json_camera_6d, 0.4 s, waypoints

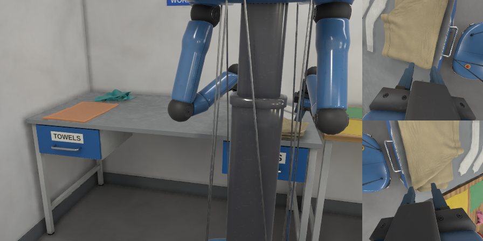R 523 -26 1480, -4 69 73, 24 -70 68, 43. L 297 -43 1540, 29 72 63, -23 69 -68, 43. Base. Camera 1319, 0 -96 -30
{"right": {"position": [0.523, -0.026, 1.480], "rotation": [-0.971, -0.201, 0.132, 0.237, -0.699, 0.675], "gripper": 0.043}, "left": {"position": [0.297, -0.043, 1.540], "rotation": [0.930, -0.050, -0.365, -0.230, 0.694, -0.682], "gripper": 0.043}, "base": [0.000, 0.000, 0.000]}

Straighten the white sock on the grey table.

{"right": {"position": [0.522, -0.067, 1.598], "rotation": [-0.774, -0.484, 0.408, 0.633, -0.605, 0.483], "gripper": 0.043}, "left": {"position": [0.294, -0.088, 1.668], "rotation": [0.931, -0.363, -0.025, 0.242, 0.668, -0.704], "gripper": 0.043}, "base": [0.000, 0.000, 0.000]}
